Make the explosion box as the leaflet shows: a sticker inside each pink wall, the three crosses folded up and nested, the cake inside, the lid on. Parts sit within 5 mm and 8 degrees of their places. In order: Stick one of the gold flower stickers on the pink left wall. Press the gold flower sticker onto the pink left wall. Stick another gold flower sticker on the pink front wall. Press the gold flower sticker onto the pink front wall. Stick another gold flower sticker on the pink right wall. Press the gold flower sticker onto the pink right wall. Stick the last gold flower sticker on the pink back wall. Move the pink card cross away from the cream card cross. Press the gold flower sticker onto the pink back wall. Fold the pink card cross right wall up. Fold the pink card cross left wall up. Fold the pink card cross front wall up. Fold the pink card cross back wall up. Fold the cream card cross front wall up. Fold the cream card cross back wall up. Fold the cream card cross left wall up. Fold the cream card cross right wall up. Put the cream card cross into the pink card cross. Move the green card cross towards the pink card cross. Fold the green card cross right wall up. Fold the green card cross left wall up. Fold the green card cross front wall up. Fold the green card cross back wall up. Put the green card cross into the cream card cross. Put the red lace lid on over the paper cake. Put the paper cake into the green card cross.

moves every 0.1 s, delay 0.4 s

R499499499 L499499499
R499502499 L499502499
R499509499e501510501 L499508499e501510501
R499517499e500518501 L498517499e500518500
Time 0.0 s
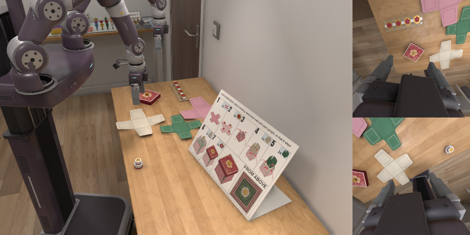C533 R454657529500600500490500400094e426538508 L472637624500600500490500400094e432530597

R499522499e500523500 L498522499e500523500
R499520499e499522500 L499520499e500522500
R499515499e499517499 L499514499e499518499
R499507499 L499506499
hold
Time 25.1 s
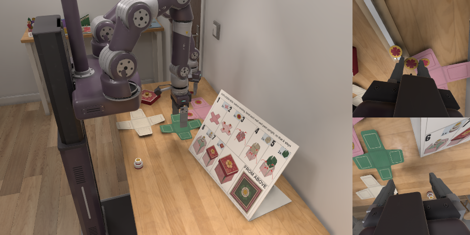C533 R497675513500600500531500405094e493547510 L515696610500600501594501466037e484577596

L529499443499528499500
L528499445499526499500
L523499455499521500500
L516500468499515500500
L508500484499509499500
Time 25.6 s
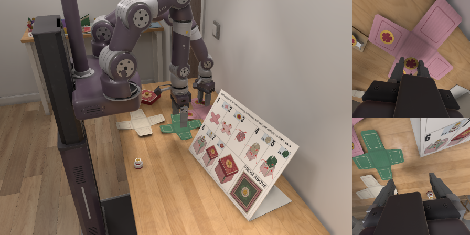C533 R497675513500600500531500405094e493547510 L530695581499600501566501425037e491581575

L502500494
hold
hold
hold
hold
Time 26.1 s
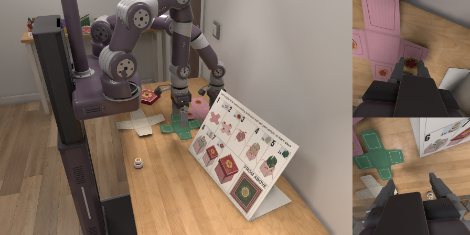C533 R497675512500600500531500405094e493547510 L541695561500600501537501407037e493588563

hold
R499500501 L499499501
hold
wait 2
L498511500
L498523499500501501500
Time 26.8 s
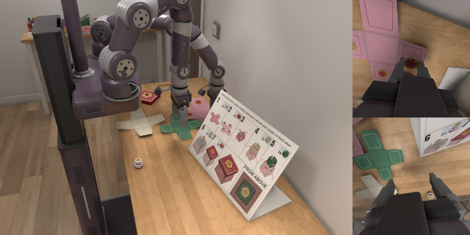C533 R497675513500600500531500405094e493547510 L541695561500600500537500407037e493588563

L498527499
L499523500
L498513500
L499504500
hold
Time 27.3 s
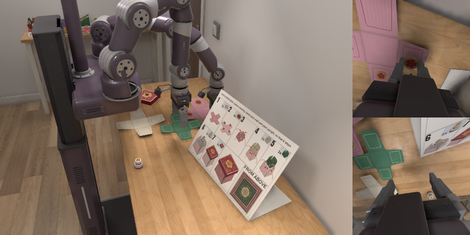C533 R497675513500600500531500405094e493547510 L541700561500600500537500407037e493592563

L499499500
L499499500500500500515
hold
hold
hold
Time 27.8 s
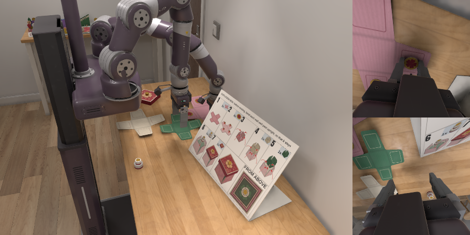C533 R497675513500600500531500405094e493547510 L541706561499600500536500407037e494598563

L499498500
L499493499
L500487497
L505489487
L509495477
R499499500 L507503481
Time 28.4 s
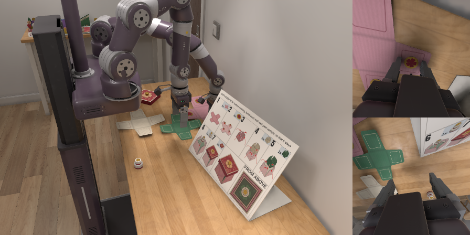C533 R497675513500600500531500405094e493547510 L541706561499600500536500407052e494598563

L502509492
L499511499
L499509500
L499505500
hold
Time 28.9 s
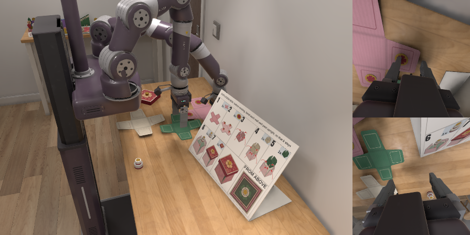C533 R497675513500600500531500405094e493547510 L544704554499600501536501407052e494600559

hold
L499493501
L497482503499502499500
L492474512499509499500
L484475524499517500500
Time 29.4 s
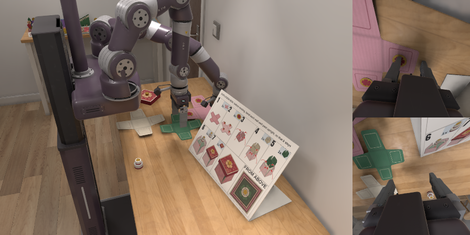C533 R497675513500600500531500405094e493547510 L544706554499600501536501407053e494602559

L475483538500527500500
L469491548500535500500
L466495553500539501500
L465496553501539501500
L465496553501539501500
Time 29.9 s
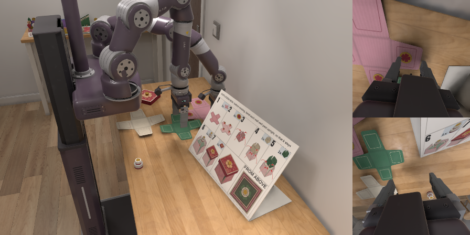C533 R497675513500600500531500405094e493547510 L541698559500600500524500403052e493590562

L465495553501539500500
L465495554501539500500
L465496554501539501500
L465496553501539501500
L467497551501538501500
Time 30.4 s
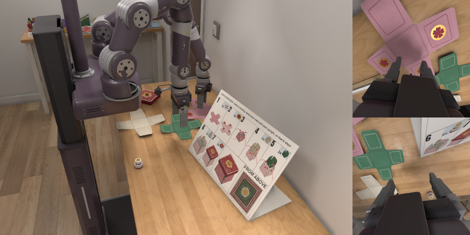C533 R497675513500600500531500405094e493547510 L525695584500600500460500408052e489578578

L473497541501531500500
L480497528501521500500
L489498515501511501500
L496499506501505501500
L499499501
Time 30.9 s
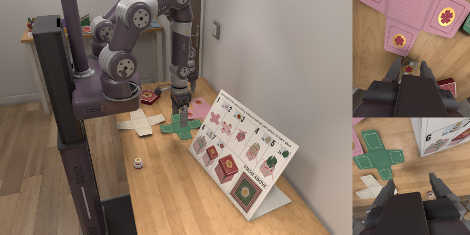C533 R497675513500600500531500405094e493547510 L507694611501600500411500455052e481573598

hold
hold
hold
L500510499
L501520499
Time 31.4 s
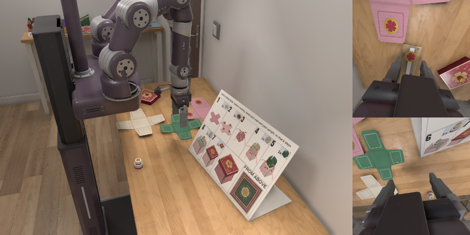C533 R497675513500600500531500405094e493547510 L502693619500600500403500475052e477573604

L501524499
L500521500
L499513499
hold
hold
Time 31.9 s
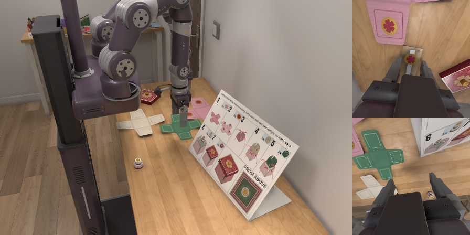C533 R497675513500600500531500405094e493547510 L502699619500600500403500475052e478577604

hold
hold
hold
L499499500500500500483
hold
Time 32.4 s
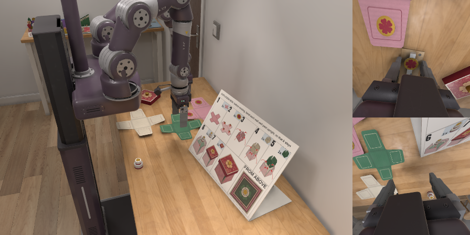C533 R497675513500600500531500405094e493547510 L503703619500600500403500475052e479582605

hold
L500499499
R500501505e499500500 L500495499e504495502
R501505515 L500488499
R501509529500499500500 L499483499
R503514544 L499481500
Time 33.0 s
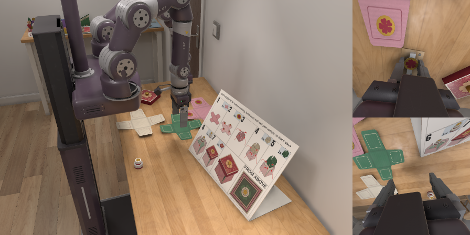C533 R497675513500600500531500405094e493547510 L502703619500600500403500475038e479582605

R504517553500498500500e490521532 L499485500e499491499
R505517557
R505517558501498499500
R504517558
R504518558501499500500
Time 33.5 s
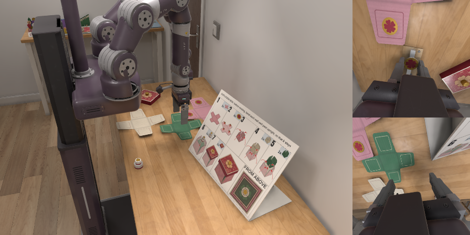C533 R498680527500600500532500405094e491551519 L503697619500600500403500475038e479576605

R504517557501498500500
R504515550
R503511537
R501507522
R500502510
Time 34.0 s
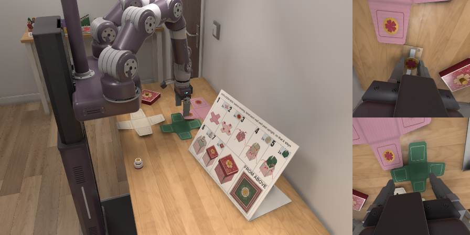C533 R501689557500600499534499406094e486565535 L503696619500600500403500475038e479575605

R500500503
hold
hold
hold
hold
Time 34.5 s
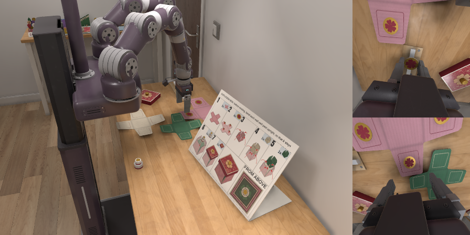C533 R502694571500600500536500407094e484575542 L503696619500600500403500475038e479575605

R500499498
L499498498
R500499498
L500499498
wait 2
R499509498
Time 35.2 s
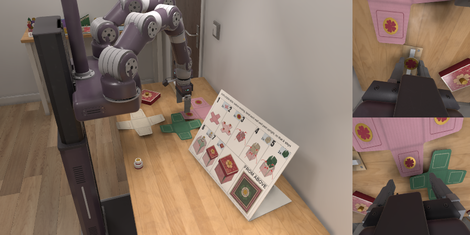C533 R502694571500600500536500407094e484575542 L503696619500600500403500475038e479575605

R498519497
R498526497 L499499499
R499526498
R499521498
R499513499
hold
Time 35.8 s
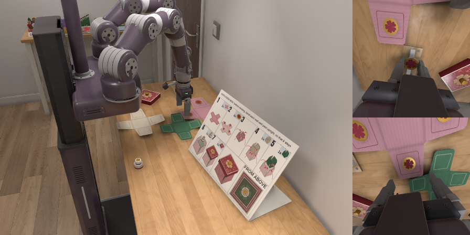C533 R502699571500600500536500407094e485578543 L503696619500600500403500475038e479575604

R500501499
R500499499500501500500
hold
hold
R499499499500500500481
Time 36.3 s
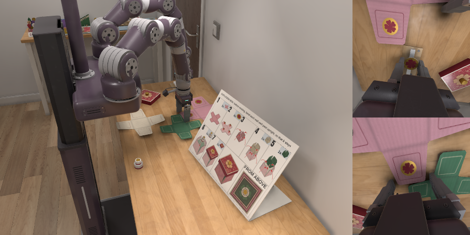C533 R501707571500600500536500407094e486586544 L503696619500600500403500475038e479575604

hold
hold
hold
R499499498
R494495495
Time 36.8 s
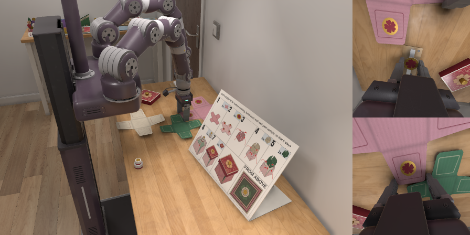C533 R501707571500600500535500406075e486587544 L503696619500600500403500475038e479575604

R488489491
R484478489
R485468488500499500500
R490459487500495500500
R496456483500488500500
R500464469499476500500
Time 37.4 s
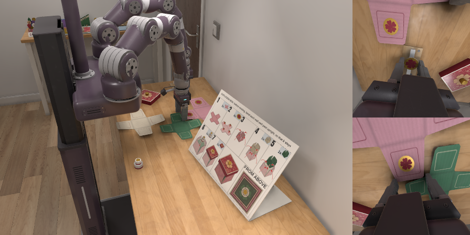C533 R498705568500600500535500406075e485584544 L503696619500600500403500475038e479575604

R502476454499464501500
R502484446499457501500
R502487444500455500500
R501487443500454500500
R501487443499454500500
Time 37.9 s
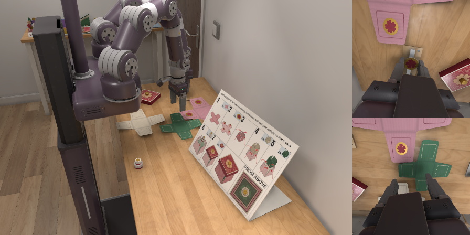C533 R496686558501600501557500418075e481564537 L503696619500600500403500475038e479575604

R502487444499454500500
R502488446499456501500
R502489455499464501500
R502491468499474500500
R501495482499486499500
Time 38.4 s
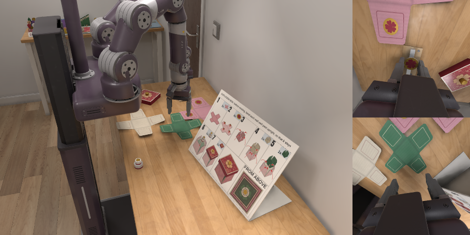C533 R497679530501600501599499484075e487553522 L503696619500600500403500475038e479575604

hold
R500499499499499500500
hold
hold
R505490503500500500519
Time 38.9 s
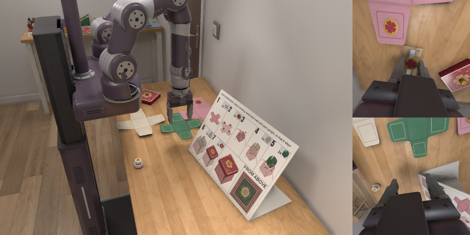C533 R497675513500600501595500531075e490548508 L503696619500600500403500475038e479575604

R510481508
R512481510
R510487509
R508491505500500500500e504493504
R506492504e501494500
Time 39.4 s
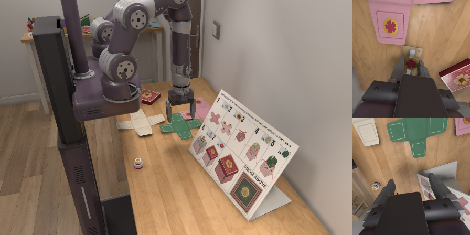C533 R500671515500600501595500532094e492544509 L503696619500600500403500475038e479575604

R505492505
R505491506
R506490507
R507491506
R507491506
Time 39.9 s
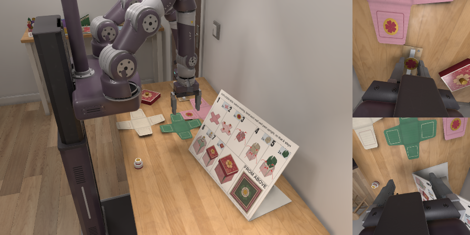C533 R504666518500600500595500532094e494540511 L503696619500600500403500475038e480574605

R507490506
R511488510500499500500
R525481521
R540477533
R548481540
